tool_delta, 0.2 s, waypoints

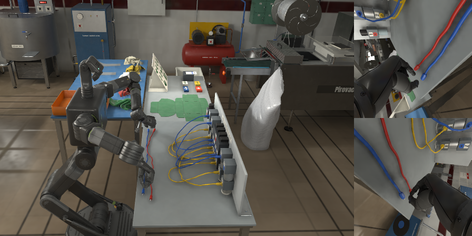R -144 1139 1306, -11 71 -70, 98 19 3, 0, tips 16 40 121, 17 54 122, 6 44 72, -10 41 65, -22 40 58. L -171 1139 1947, -16 71 69, -98 -18 -4, 6, tips 15 -32 124, 16 -62 125, 6 -44 74, -10 -40 66, -21 -39 59. Base. Camera 1181, 1 48 88, 100 -3 0

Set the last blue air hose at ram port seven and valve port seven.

R510503510489500510500t499489503i498510503m500500502r500499501l500500501 L510496511510500490504t500503501i500497500m500500501r500500501l500500501 B500500500
